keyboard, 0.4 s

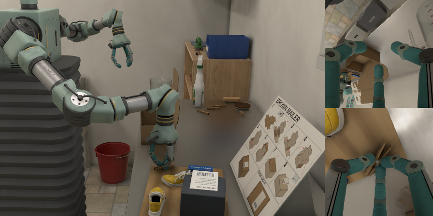R 16 579 1202, 0 100 -1, -45 1 89, 9, tips 0 -16 147, 8 7 144, -7 7 145. L -176 362 1887, 24 94 -25, 30 17 94, 46, tips 0 31 147, 27 -15 146, -27 -16 147. Base. Camera 1487, 1 30 95, 100 -2 0

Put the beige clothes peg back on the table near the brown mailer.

R> a18 r10 w61 x9 L> x1
